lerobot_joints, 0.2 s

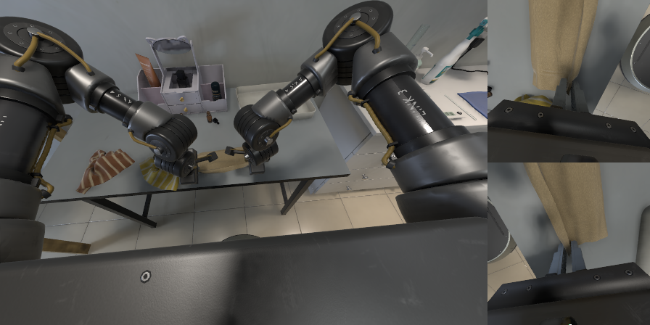R joints 100 1 -120 122 -69 -26 118, 451 -71 21, 37 1 -93, 93 1 37, 11. L joints 100 12 -123 132 -70 -32 118, 434 146 20, 37 0 -93, -93 -1 -37, 11. Torso joints 627. Base. Head -5 58. Camera 119 -6 558, 53 -5 -85, -9 -100 0
{"right_j1.pos": 100.1, "right_j2.pos": 1.4, "right_j3.pos": -120.5, "right_j4.pos": 121.7, "right_j5.pos": -68.9, "right_j6.pos": -25.9, "right_j7.pos": 118.0, "right_grip.pos": 10, "left_j1.pos": 99.6, "left_j2.pos": 11.5, "left_j3.pos": -123.2, "left_j4.pos": 131.8, "left_j5.pos": -70.3, "left_j6.pos": -32.1, "left_j7.pos": 118.5, "left_grip.pos": 10, "t1.pos": 626.9, "forward.pos": 0.0, "left.pos": 0.0, "turn_left.pos": 0.0, "pan.pos": -5.1, "tilt.pos": 57.9}

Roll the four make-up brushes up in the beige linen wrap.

{"right_j1.pos": 100.2, "right_j2.pos": 1.5, "right_j3.pos": -120.3, "right_j4.pos": 121.8, "right_j5.pos": -68.8, "right_j6.pos": -25.6, "right_j7.pos": 117.9, "right_grip.pos": 10, "left_j1.pos": 99.7, "left_j2.pos": 11.3, "left_j3.pos": -123.2, "left_j4.pos": 132.2, "left_j5.pos": -70.5, "left_j6.pos": -32.2, "left_j7.pos": 119.2, "left_grip.pos": 10, "t1.pos": 627.0, "forward.pos": 0.0, "left.pos": 0.0, "turn_left.pos": 0.0, "pan.pos": -5.2, "tilt.pos": 57.9}
